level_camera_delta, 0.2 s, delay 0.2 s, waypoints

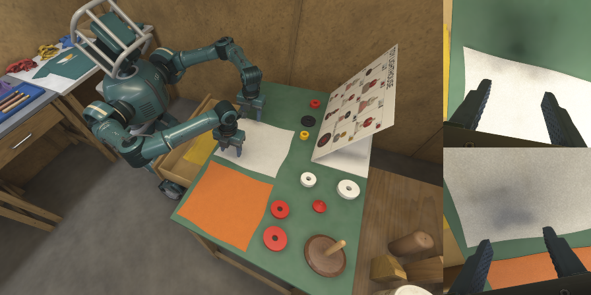R -47 656 477, -1 100 0, 88 1 -47, 60. L 48 656 658, -1 100 1, 88 1 -47, 60. Base. Camera 1506, -10 79 60, 99 13 0

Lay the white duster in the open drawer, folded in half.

R541522479499500498500 L542523478498500498500 B500501500
